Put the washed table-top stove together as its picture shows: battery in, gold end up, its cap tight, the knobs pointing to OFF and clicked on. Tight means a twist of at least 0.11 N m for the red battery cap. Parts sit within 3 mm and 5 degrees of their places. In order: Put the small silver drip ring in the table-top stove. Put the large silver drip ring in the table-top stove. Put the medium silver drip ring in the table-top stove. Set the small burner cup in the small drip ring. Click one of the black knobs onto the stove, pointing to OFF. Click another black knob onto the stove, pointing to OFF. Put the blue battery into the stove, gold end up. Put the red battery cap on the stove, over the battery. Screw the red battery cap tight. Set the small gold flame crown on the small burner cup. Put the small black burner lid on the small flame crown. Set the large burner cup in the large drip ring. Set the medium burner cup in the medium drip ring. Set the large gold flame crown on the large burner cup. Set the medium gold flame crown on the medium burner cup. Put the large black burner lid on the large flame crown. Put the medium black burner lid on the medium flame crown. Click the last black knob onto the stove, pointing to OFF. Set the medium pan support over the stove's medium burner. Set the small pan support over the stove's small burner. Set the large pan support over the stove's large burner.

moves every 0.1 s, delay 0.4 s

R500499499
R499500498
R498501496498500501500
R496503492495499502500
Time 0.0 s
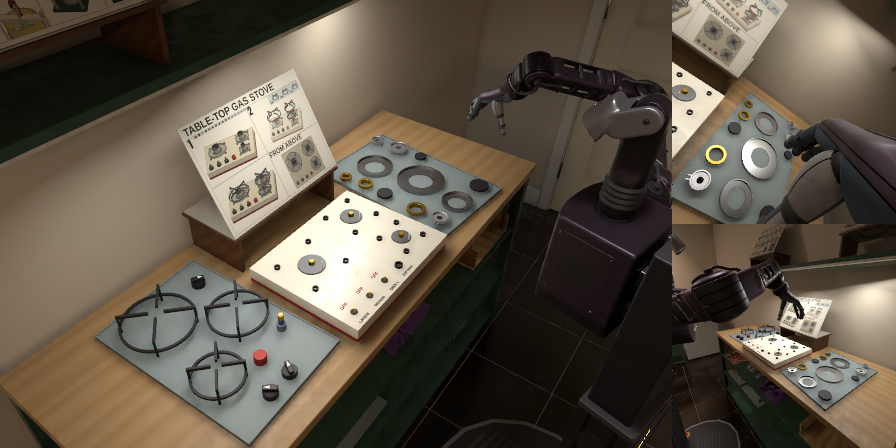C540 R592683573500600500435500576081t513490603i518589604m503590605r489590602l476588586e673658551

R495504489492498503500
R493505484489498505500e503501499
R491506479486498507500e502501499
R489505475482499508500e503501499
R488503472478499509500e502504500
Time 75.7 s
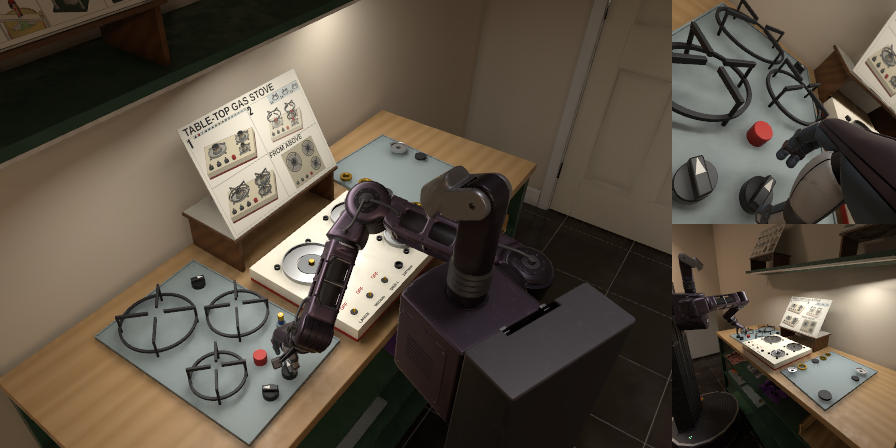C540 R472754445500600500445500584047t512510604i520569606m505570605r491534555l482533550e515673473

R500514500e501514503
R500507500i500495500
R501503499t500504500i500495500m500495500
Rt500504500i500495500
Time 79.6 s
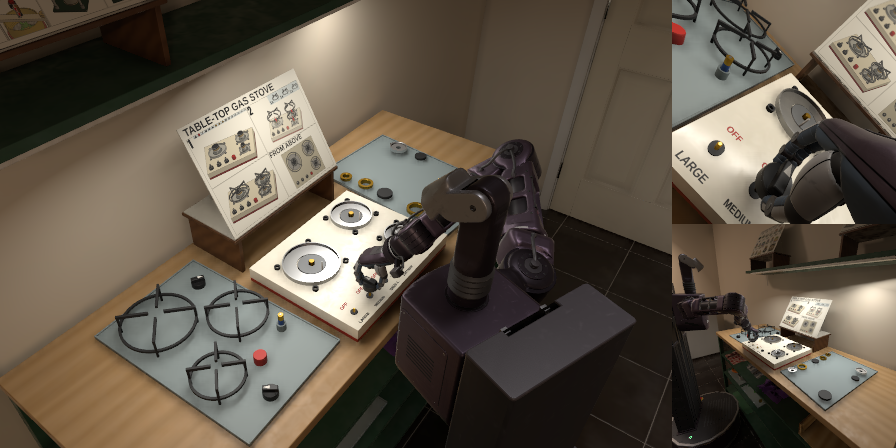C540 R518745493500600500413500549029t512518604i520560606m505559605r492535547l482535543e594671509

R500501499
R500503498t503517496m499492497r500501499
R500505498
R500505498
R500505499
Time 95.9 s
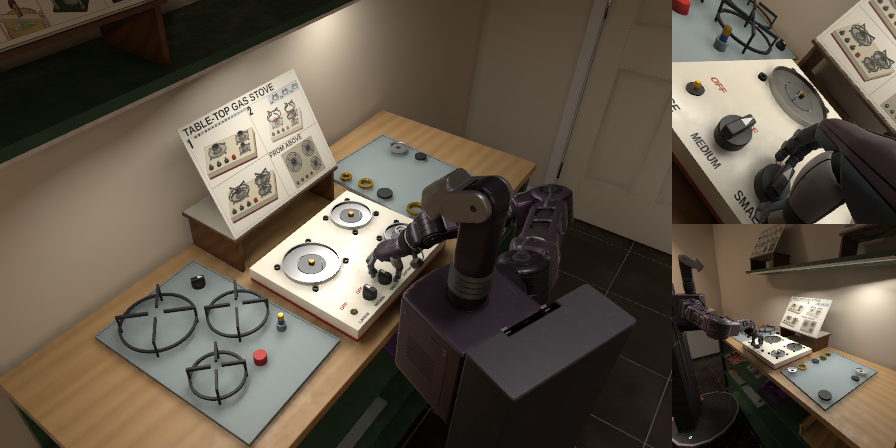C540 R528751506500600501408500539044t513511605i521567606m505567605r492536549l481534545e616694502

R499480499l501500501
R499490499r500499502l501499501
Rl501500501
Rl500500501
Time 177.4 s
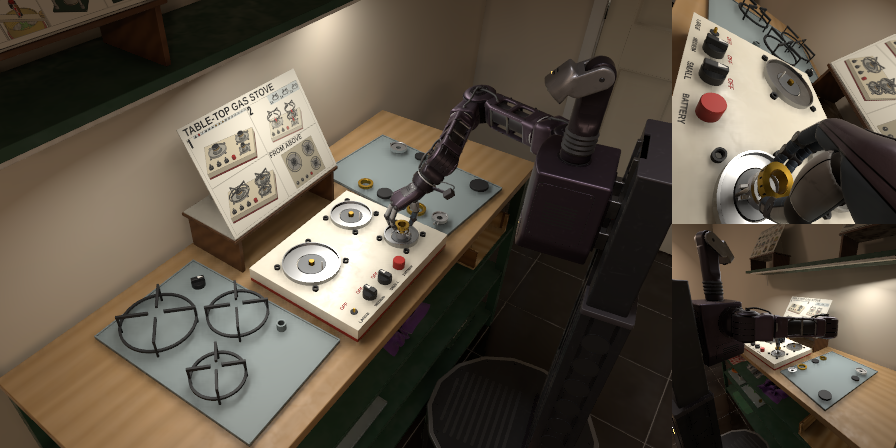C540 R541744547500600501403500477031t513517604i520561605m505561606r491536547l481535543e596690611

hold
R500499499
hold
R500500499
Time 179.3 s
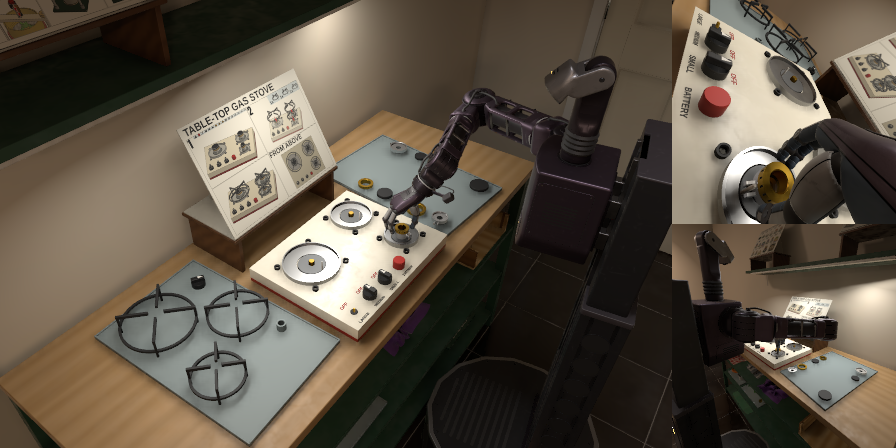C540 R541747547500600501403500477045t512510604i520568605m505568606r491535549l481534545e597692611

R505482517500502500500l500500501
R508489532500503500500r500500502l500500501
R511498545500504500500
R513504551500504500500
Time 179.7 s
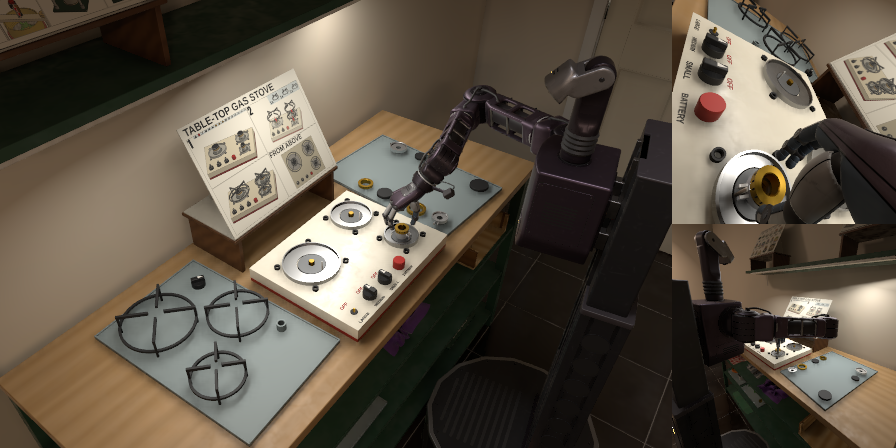C540 R541742547500600501403500477047t512509604i520569605m505569606r491534553l482533548e597690611

R513506552500505500500l500500501e549496514
R513507553500505500500
R513507552500505500500
R513507553501505499500l501499500
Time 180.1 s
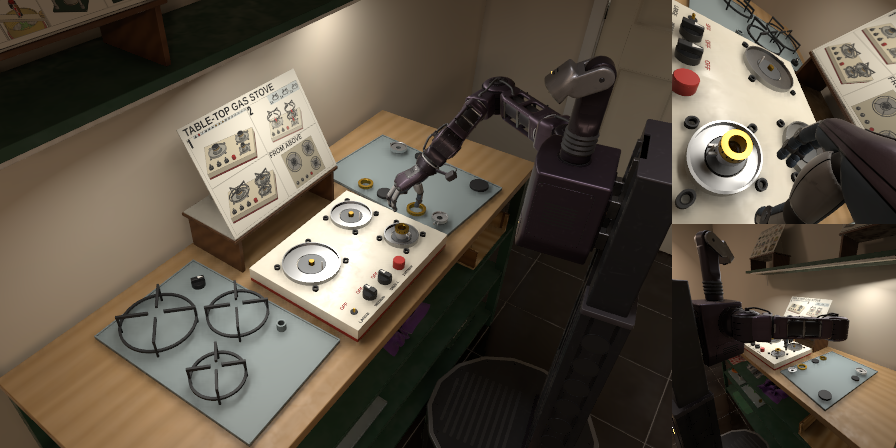C540 R545739564500600500402500482049t512508604i520570605m505570606r491534555l482533549e610686618

R512507553501505499500
R512507552500505500500
R512507552500505500500
R513507553501505500500
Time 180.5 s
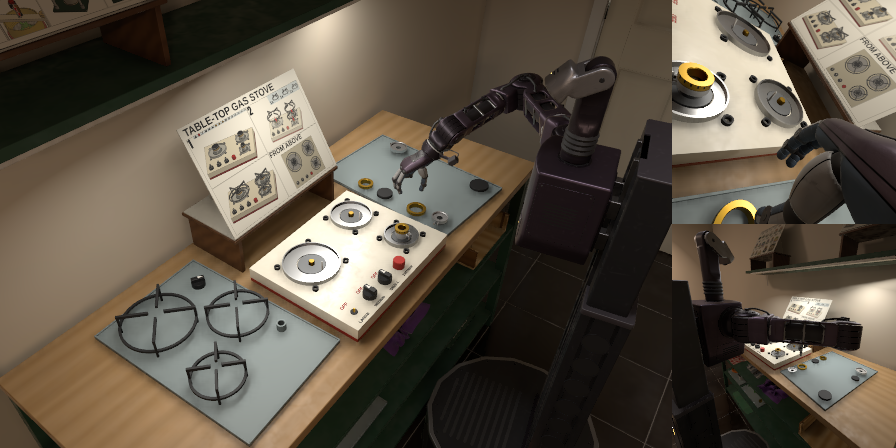C540 R551742587500600500401500490049t512508604i520570605m505570606r491534555l482533550e630686622

R513507553501504500500e513498499
R512507552500504500500
R512506552500505500500
R513507553501505500500
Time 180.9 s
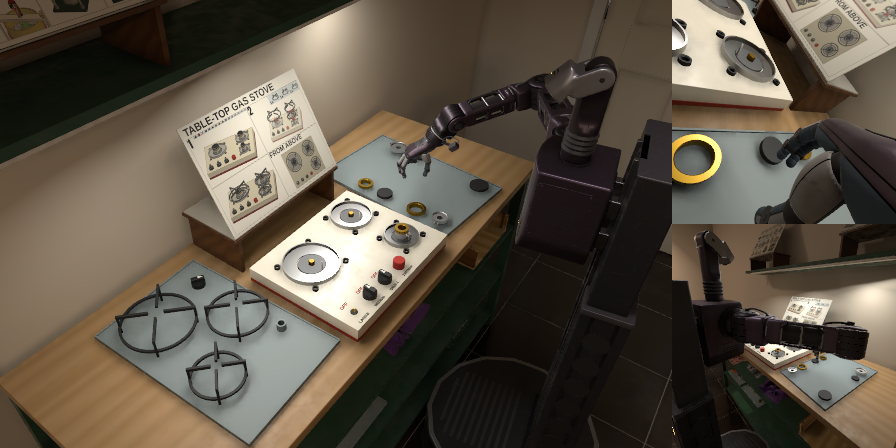C540 R556746611500600500400500497049t512508604i520570605m505570606r491534555l482533550e642686622

R513507552501505500500
R512507550501505500500
R511508547501504500500
R508508535501503500500
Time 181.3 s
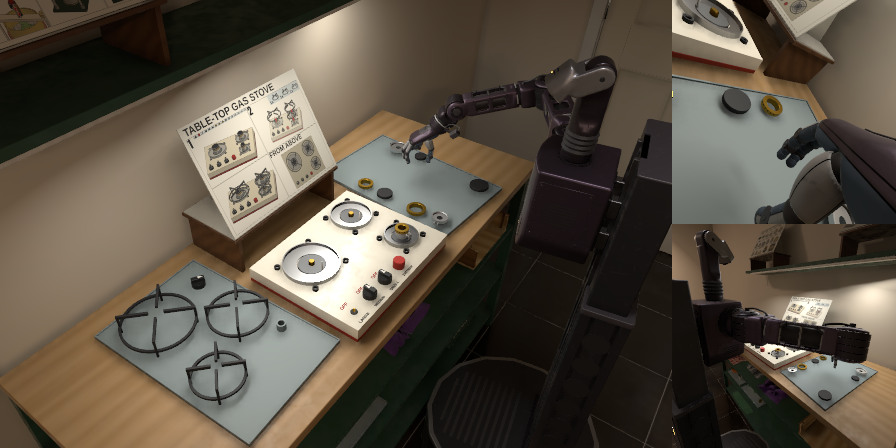C540 R562749635500600499400500504049t512508604i520570605m505570606r491534555l482533550e647686622

R504508519
R501505508
hold
hold
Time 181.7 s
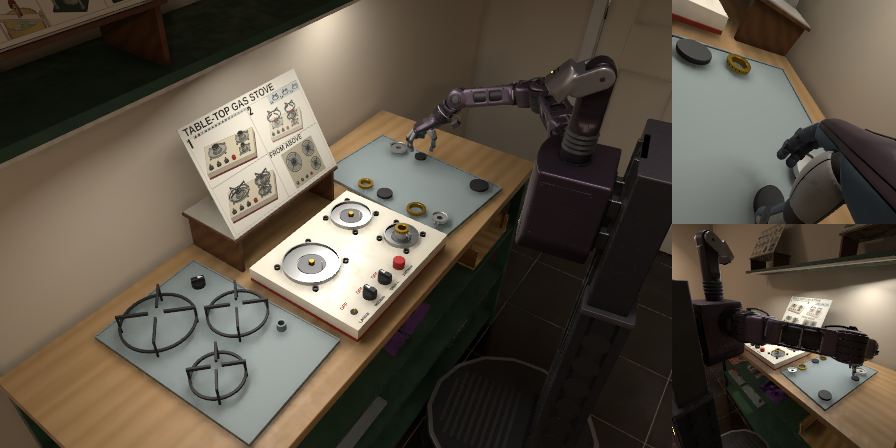C540 R567752656500600499401500511049t512508604i520570605m505570606r491534555l482533550e644688622

R500504497
R500509497
R499513497
R499514498t500505500i500495500m500495500
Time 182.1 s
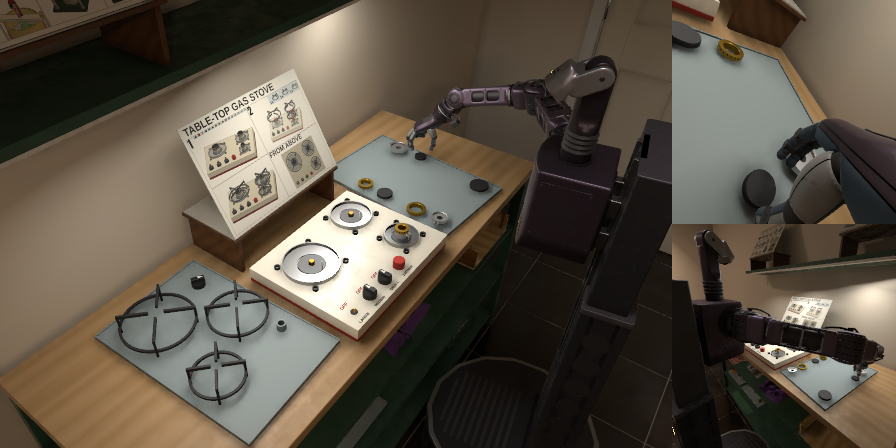C540 R567754660500600500401500511049t512508604i520570605m505570606r491534555l482533550e641690622

R500510499
R500506499t500505500i500495500m500495500
R500503499t500504500i500495500m500494500
Rt500504500i500495500m500494500
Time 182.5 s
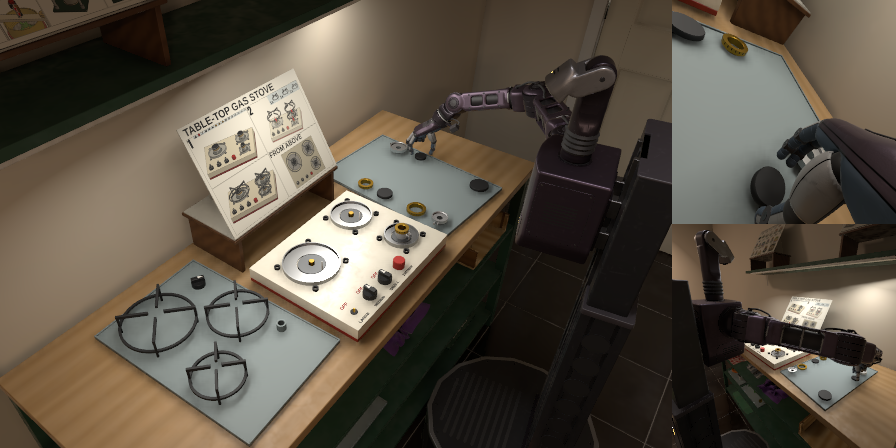C540 R567759659500600500401500511049t512508604i520570605m505570606r491534555l482533550e641692622

Rt500504500i500495500m500494500
Rt500499500i500495500m500499499
Rt501505499i500499500m500497499
Rt501512498i499497499m500495498r500500498l500501498
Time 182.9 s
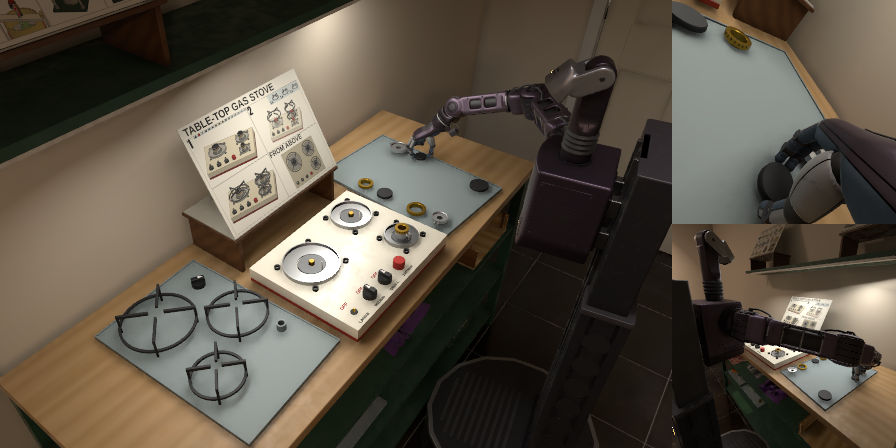C540 R567762660500600500401500511037t512514604i520563605m505564606r491534555l482533550e640693622

Rt502518497i499495499m500493498l501500498
Rt501516497r500500497
R500498498i499492499m500491498l501500498
R500491497r500500498e503492500
R499483493r500500498l500500498
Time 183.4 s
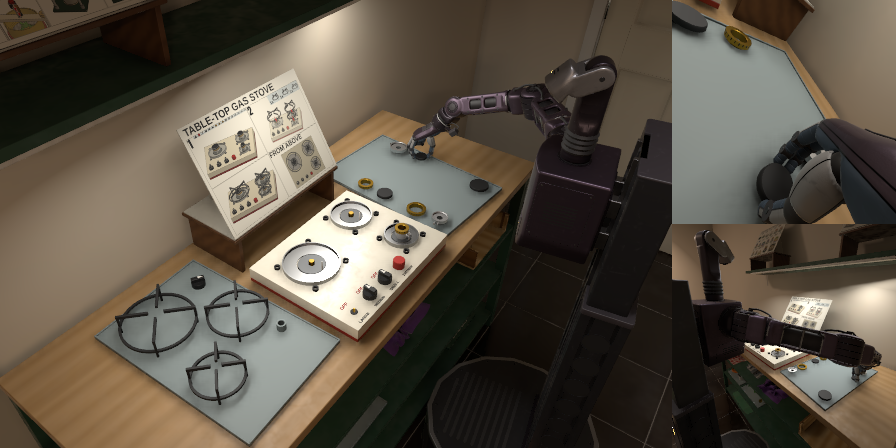C540 R567762660500600500401500511034t513515604i520561605m505561605r491534555l482533549e640693622

R495479478500498499500r500500498l500500498
R491480461500495499500
R488483448500493500500t500515497r500500498l500500498
R486486439500492500500
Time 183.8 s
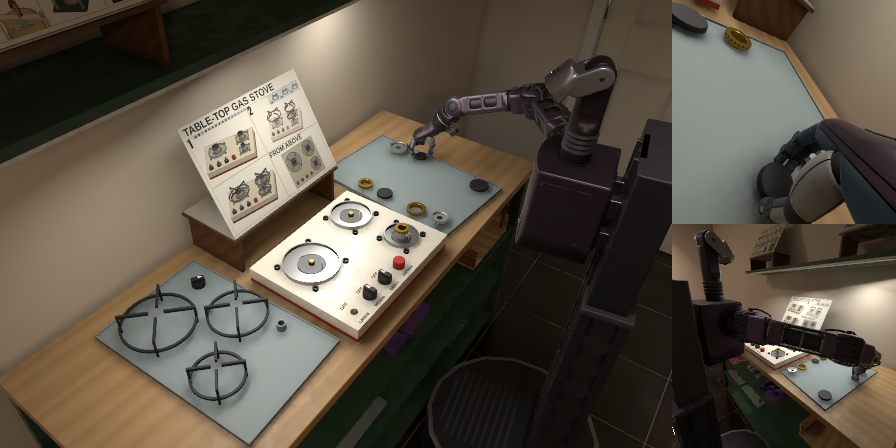C540 R567761659500600500401500511032t513516604i520561606m505561606r492534552l483533547e640692622

R485488436500491500500
R485488436499491500500
R485488436499492500500r500501499l500501499e490495502
R485488435499492500500
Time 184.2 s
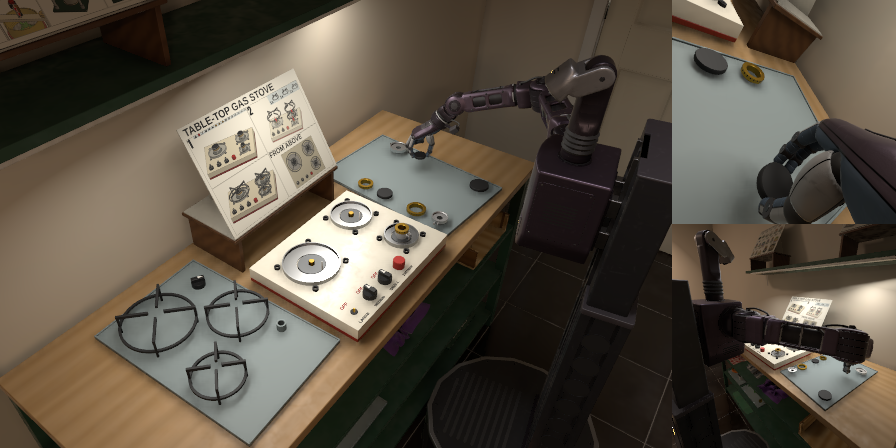C540 R563753645500600500400500505032t513516604i520561606m505561606r492533550l482533545e645687622

R485488435499491500500
R485489436500491500500
R485488436500491500500r500501499l500501500
R485489436499492500500e461496498
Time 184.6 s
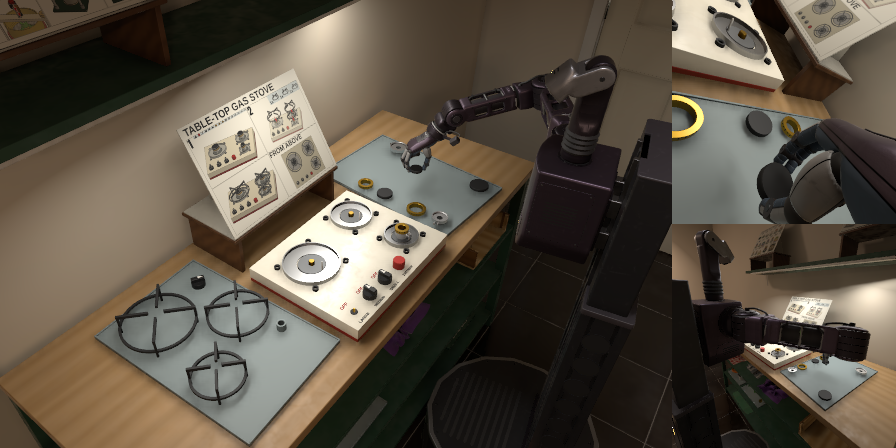C540 R557748617500600501400500492032t512516604i520561606m505561606r492534549l482533544e644685622

R485489436499492500500e456494496
R485489436500491500500
R485490437500491500500
R487493440499492500500
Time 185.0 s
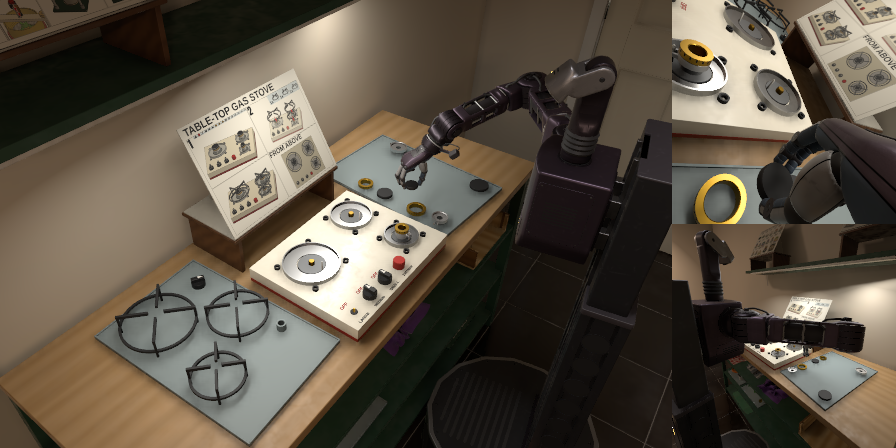C540 R551742589500600501402500479032t512516604i520561606m505561606r492534548l482534543e632685622

R490498454499494500500
R494502470500496500500
R498502485
R500500495
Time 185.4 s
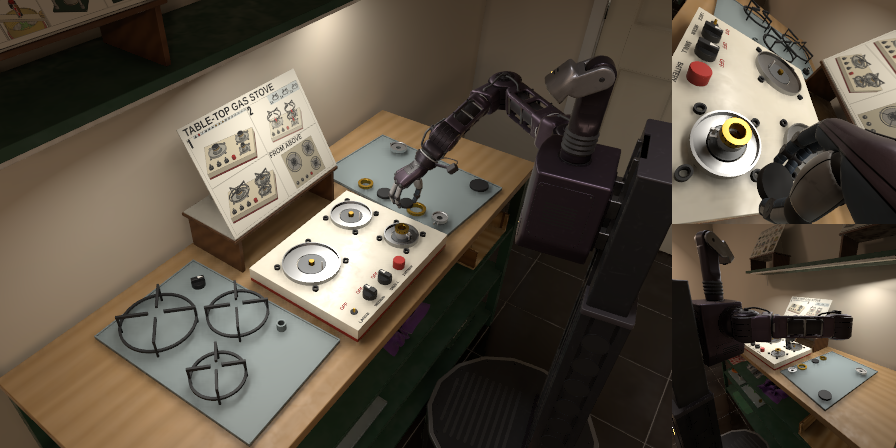C540 R544738561500600501406501467032t512516604i520561606m505561606r492535547l482535543e611683618

hold
hold
R500500499
R500502499
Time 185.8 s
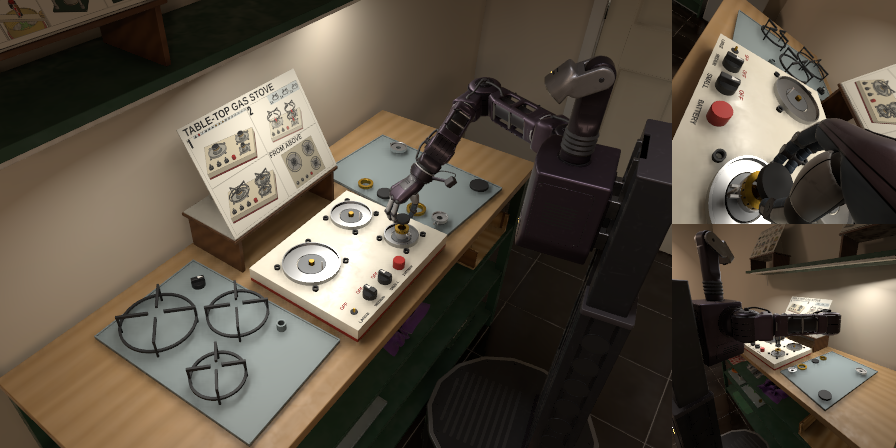C540 R541738547501600501408501461032t512516604i520561606m505561606r492535547l482535543e599685613

R500504499
R500504499
R500504499
R501505499e500500500
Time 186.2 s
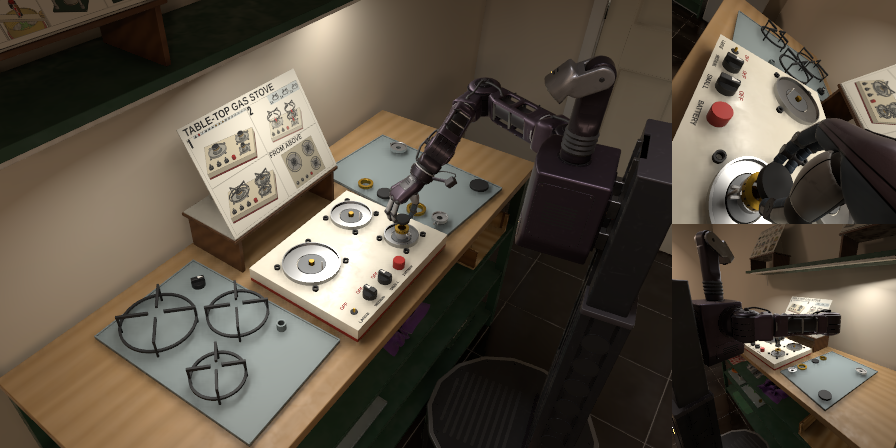C540 R541738547500600500408501461032t512516604i520561606m505561606r492535547l482535543e598685613

R501506499
R500505499
R500505498
R500505498
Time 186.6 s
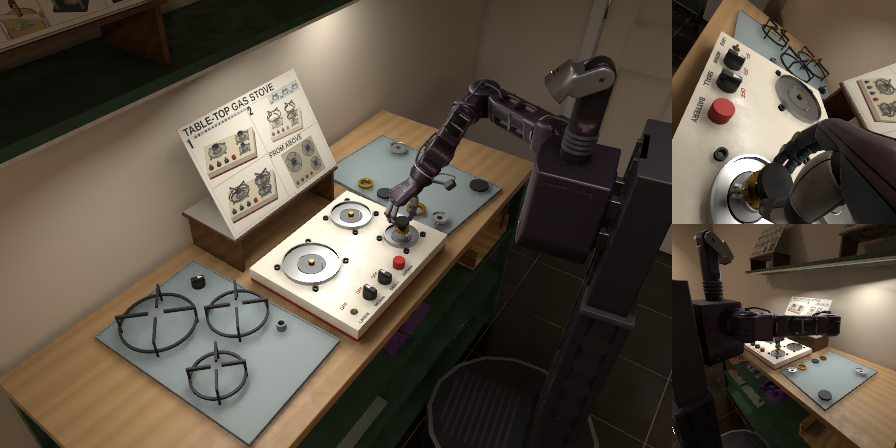C540 R541741547501600500408501461032t512516604i520561606m505561606r492535547l482535543e598686613

R500505499
R500504499
R501502499
R500499499
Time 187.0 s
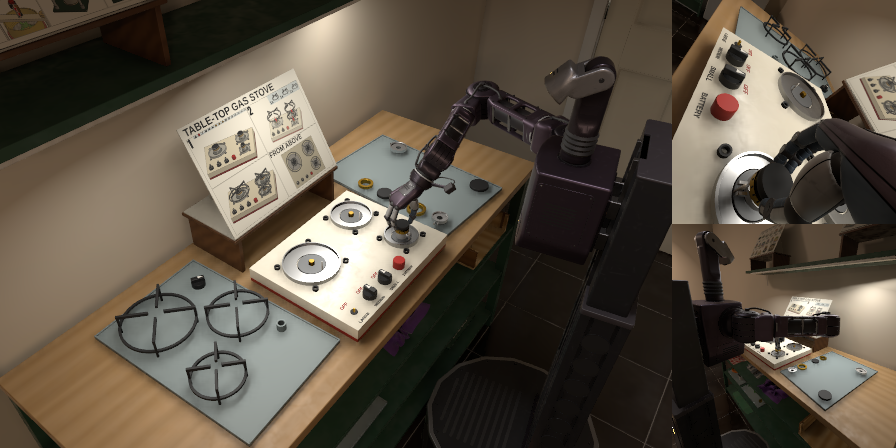C540 R541743547501600500408501461032t512516604i520561606m505561606r492535547l482535543e598687613

hold
R500500499
hold
hold
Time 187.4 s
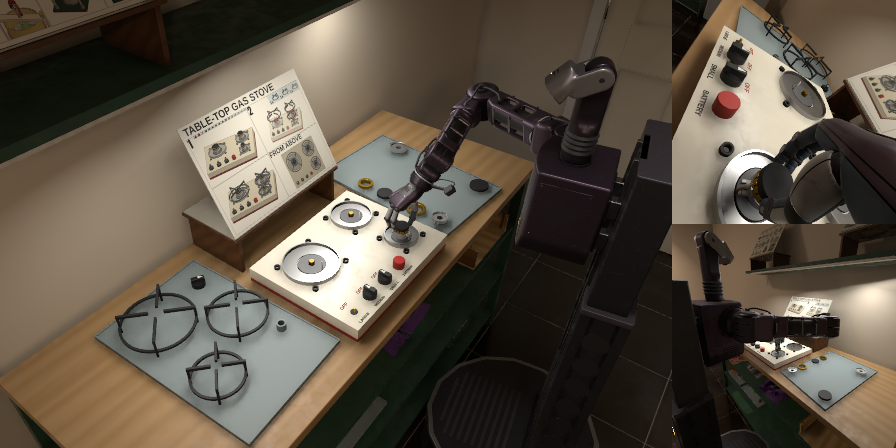C540 R541744547500600500408500461032t512516604i520561606m505561606r492535547l482535543e598688612

hold
Rt500512498i500494499m500494499r500501500
Rt500505499i500498499m500498499
Rt500499500i500501500m500501500r500499500
Rt500497500i499503500m500503500r500499500
Rt500495500i499505500m500505500
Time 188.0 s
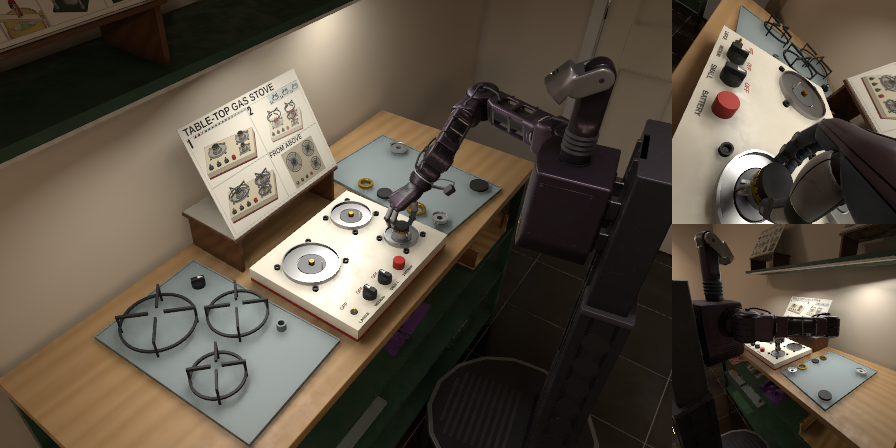C540 R541744547500600500408500461032t512516604i520561606m505561606r492535547l482535543e598688612

Rt500494500i500508500m500508500r500500502l500499503
Rt501497500i500505500m500505500r500499505
Rl501498503
R500499499l501499504
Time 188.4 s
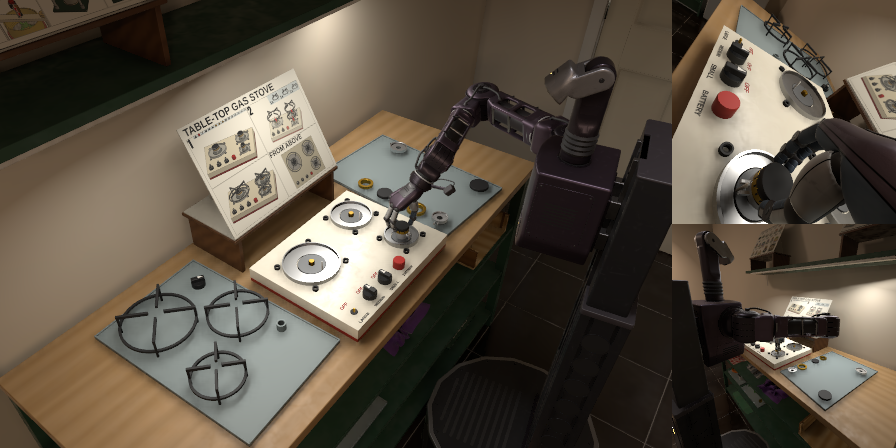C540 R541744547500600500408500461037t512513604i520563605m505563606r492535547l482535543e598688612

R500492499r500500502
R501485501500501500500t500496500i500504500m500504500r500500502l500500503
R501482510500506500500t500489500i500512500m500511500
R502483522500512500500r500500502
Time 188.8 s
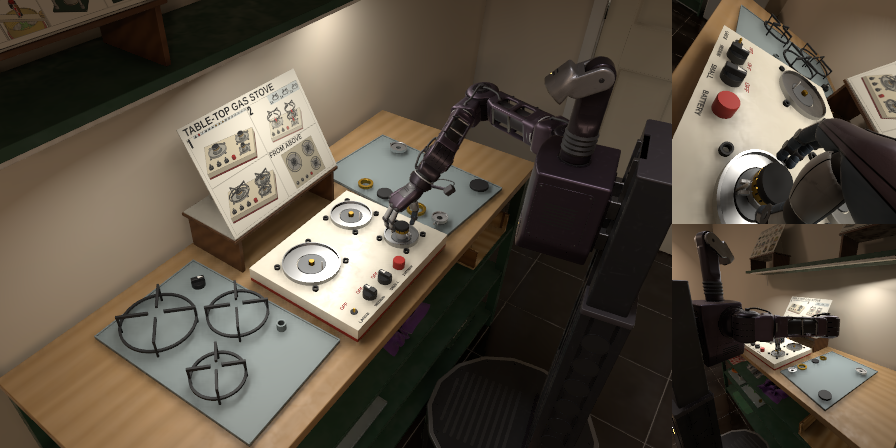C540 R541744547500600500408501461046t513510604i520569605m505569606r492534552l482533546e598688612

R503490537500520500500
R504501551500527500500
R504506557500530500500e533504512
R505508558501531500500e528502508
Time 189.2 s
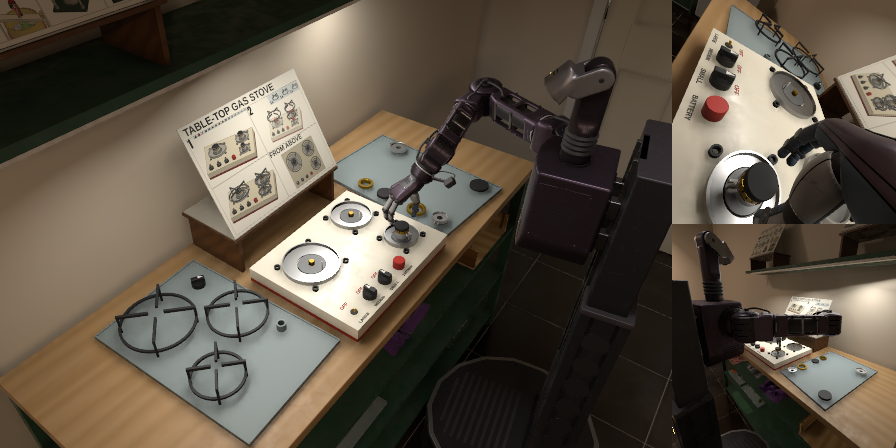C540 R541738550500600500406500467059t513504605i520576606m505575606r492534554l482533550e600685613

R504508557501531500500
R504508557501531500500
R504508559501531500500
R504508557501531500500
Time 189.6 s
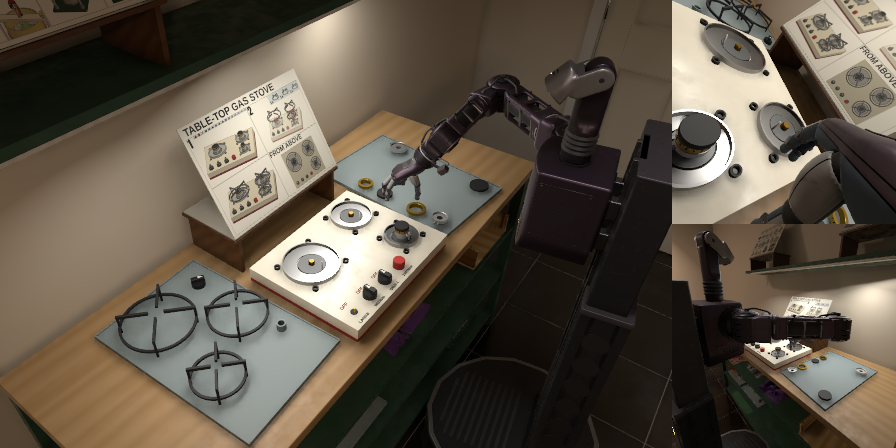C540 R543738573500600499400500507069t513499604i520580606m505580606r492534555l482533550e613685619

R504508558500531500500e508502501
R504508557500530500500e505499501
R504507557501531500500
R504507557501531500500
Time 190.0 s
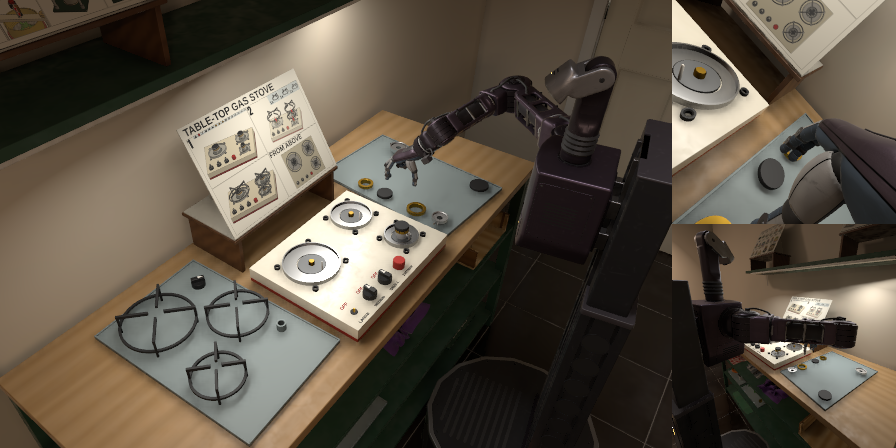C540 R544742599500600499414500551069t513499604i520580606m505580606r492534555l482533550e622687621

R504508557501531500500e488498498
R504508557501531499500e481491497
R503507557501531500500e476493495
R503507558501531500500
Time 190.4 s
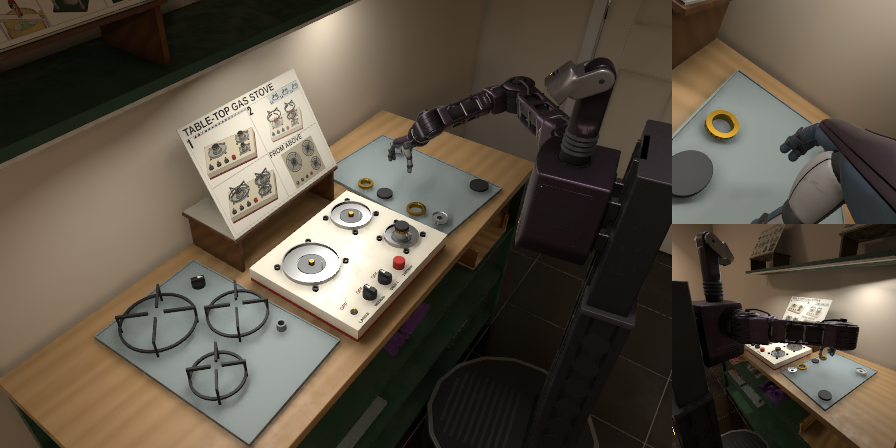C540 R546746625500600499447501585069t513499604i520580606m505580606r492534555l482533550e625688622

R503508555501529500500
R503508549501526500500
R502505536502520500500
R501504521502512500500
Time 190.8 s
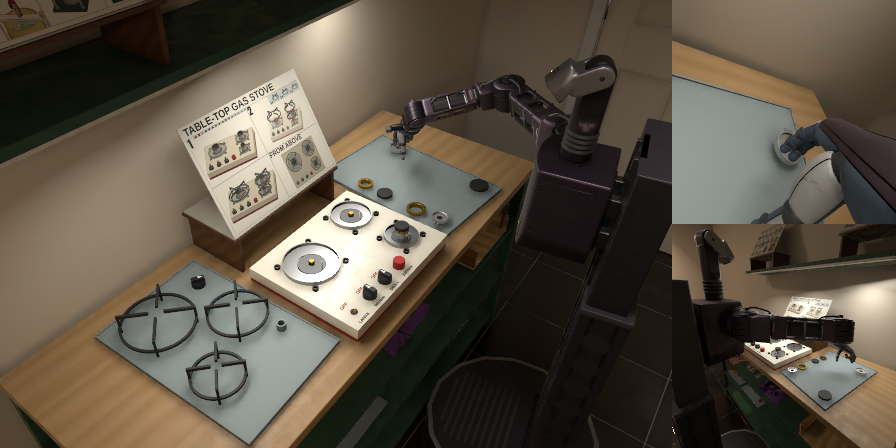C540 R548749650500600499491501600069t513499604i520580605m505580606r492534555l482533550e618686620

R500502509501505500500
hold
R499499499501500500500
hold
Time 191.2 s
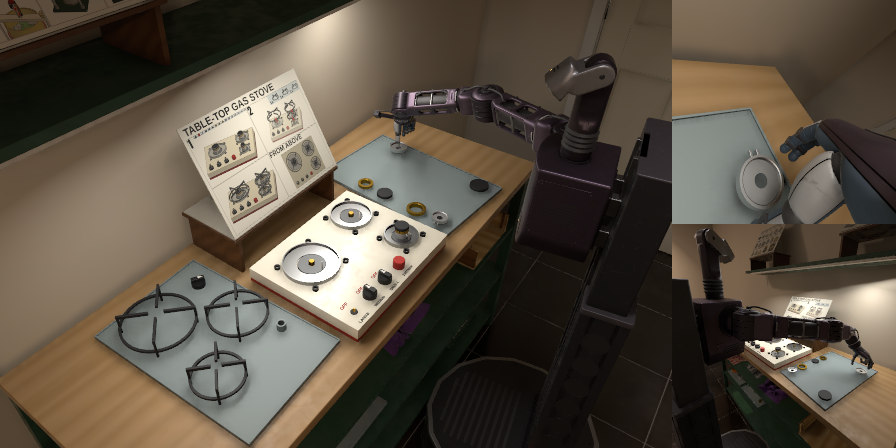C540 R549752670500600499526501597069t513499604i520580605m505580606r492534555l482533550e603691615

hold
R500504498500495500500
R500509497501491500500
R501512498501494500500
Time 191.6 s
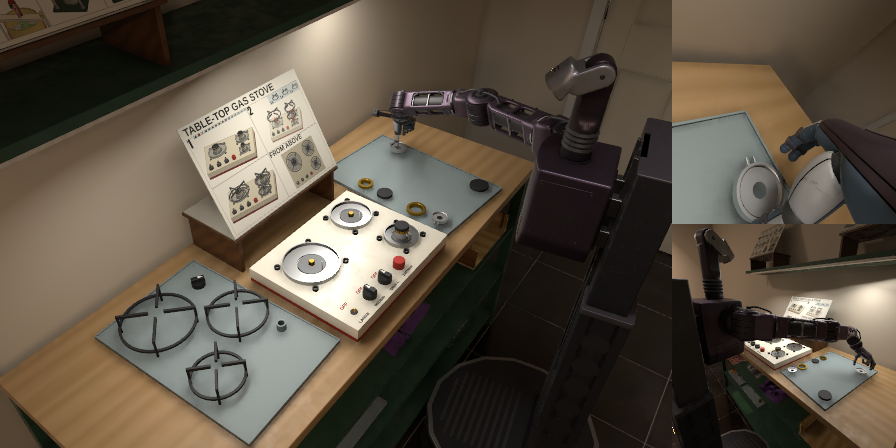C540 R549753671500600500529500596069t513499604i520580605m505580606r492534555l482533550e599692612

R501513498t500505500i500496500m500496500
R500510498
R500506499t500505500i500496500
R500502499t500505500i500496500m500495500
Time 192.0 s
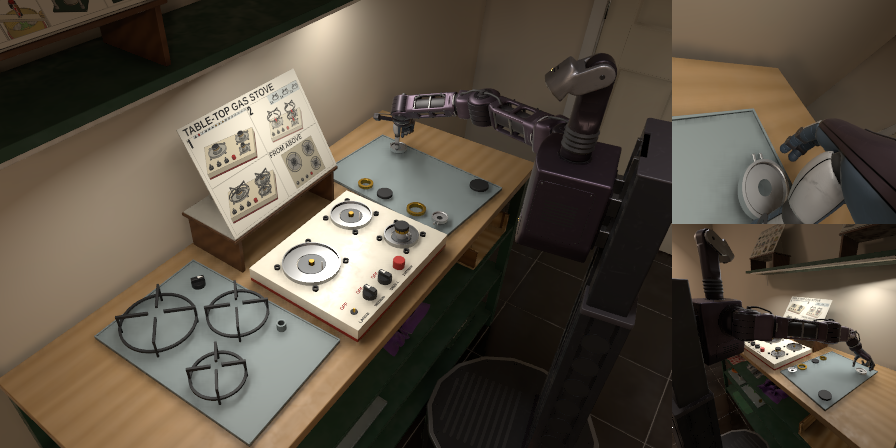C540 R549756671500600501521499598069t513499604i520580605m505580606r492534555l482533550e601693613

R500500499t500505500i500496500
R501500499t500505500i500496500m500495500
Rt500501500i500496500m500495500
Rt500499500i500496500m500500499
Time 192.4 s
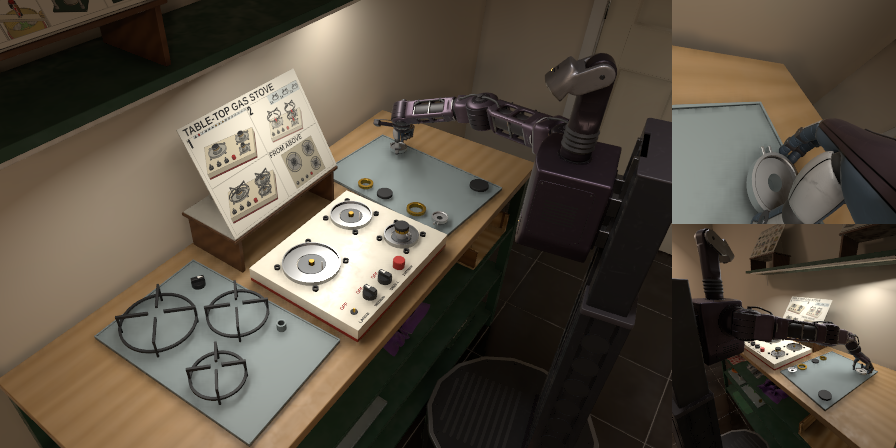C540 R549760671500600500520500598060t513503604i519576605m505576606r492534555l482533550e600696612

Rt500502500i501500500m500499499
Rt500509500i500499500m500498499r500500499
Rt500516499i500496500m500494499r500500498l500500498
Rt501517499i499493500m500492499l501500498
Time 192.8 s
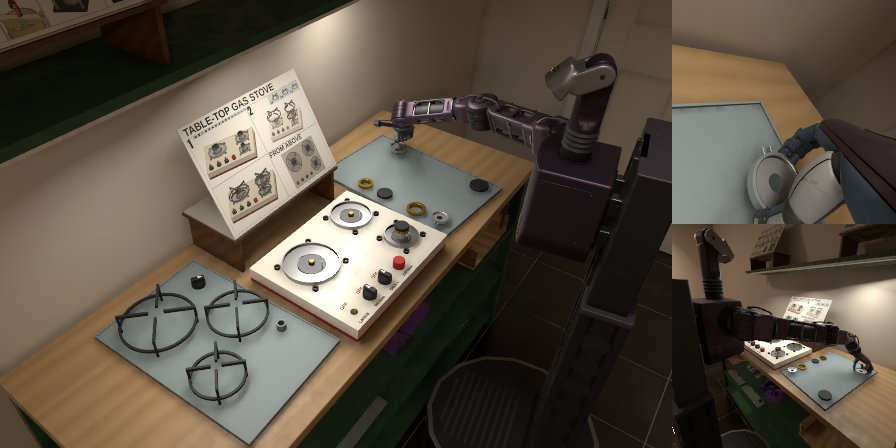C540 R549760671500600500520499598054t513506604i519572605m505572606r492534555l482533550e600696612

Ri499492500r500500497
Ri499491500m500491499l501500498
Rr500500498
Rt501516498r500500498l500500498
hold
Rr500500498l500500498
